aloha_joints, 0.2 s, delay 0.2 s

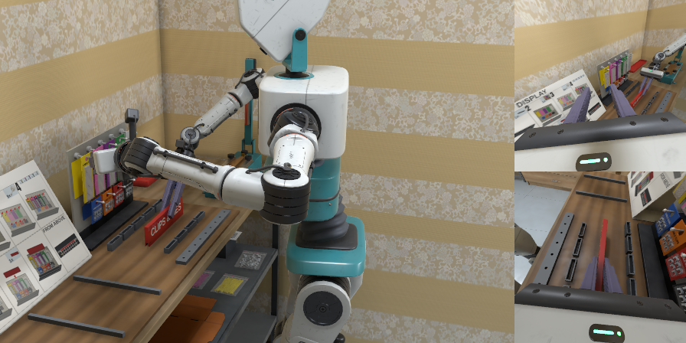R joints 78 57 -110 102 -54 30 -68, 446 -116 855, 12 72 -68, 99 -16 0, 14. L joints 114 96 -110 119 139 -36 -53, 474 258 1148, 59 -74 -31, -78 -62 0, 48. Torso joints 393. Base. Camera -48 1572 1623, 12 -93 -34, -99 -13 1
[1.994, 1.678, -1.923, 2.084, 2.430, -0.621, -0.922, 0.38, 1.368, 0.995, -1.919, 1.783, -0.940, 0.517, -1.192, 0.11, 0.393, 0.000, 0.000, 0.000]

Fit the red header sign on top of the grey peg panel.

[1.994, 1.678, -1.923, 2.084, 2.431, -0.621, -0.923, 0.38, 1.373, 0.997, -1.920, 1.787, -0.942, 0.518, -1.186, 0.07, 0.393, 0.000, 0.000, 0.000]
